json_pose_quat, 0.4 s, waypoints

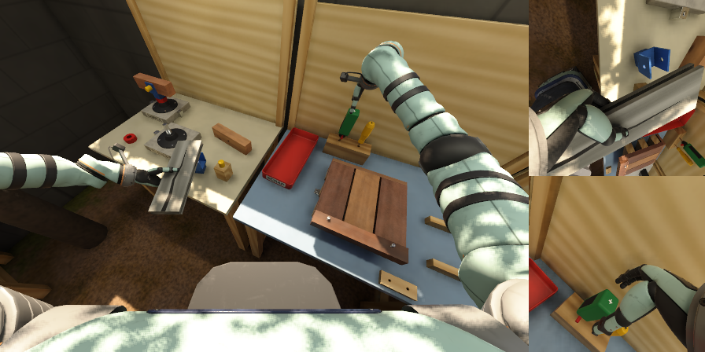R 682 -328 1081, -1 0 -100, 91 -42 -1, 74, tips 12 -4 105, 18 83 105, 3 83 105. L 437 285 989, 37 -93 -2, 4 0 100, 15, tips 9 -26 104, 16 -53 105, 3 -54 106. Base. Head 0 52. Camera 91 1 1456, 58 0 -82, 0 -100 0
{"right": {"position": [0.682, -0.328, 1.081], "rotation": [0.003, -0.841, -0.540, 0.002], "gripper": 0.074, "thumb": [0.012, -0.004, 0.105], "index": [0.018, 0.083, 0.105], "middle": [0.003, 0.083, 0.105]}, "left": {"position": [0.437, 0.285, 0.989], "rotation": [0.690, 0.699, 0.148, 0.118], "gripper": 0.015, "thumb": [0.009, -0.026, 0.104], "index": [0.016, -0.053, 0.105], "middle": [0.003, -0.054, 0.106]}, "base": [0.000, 0.000, 0.000], "head": [-0.001, 0.908]}

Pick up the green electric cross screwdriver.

{"right": {"position": [0.691, -0.344, 1.080], "rotation": [0.001, -0.846, -0.532, -0.001], "thumb": [0.012, -0.005, 0.105], "index": [0.018, 0.083, 0.106], "middle": [0.004, 0.082, 0.105]}, "left": {"position": [0.437, 0.285, 0.990], "rotation": [0.690, 0.698, 0.148, 0.118], "gripper": 0.000, "thumb": [0.014, -0.052, 0.092], "index": [0.017, -0.030, 0.095], "middle": [0.004, -0.042, 0.101]}, "head": [0.001, 0.906]}
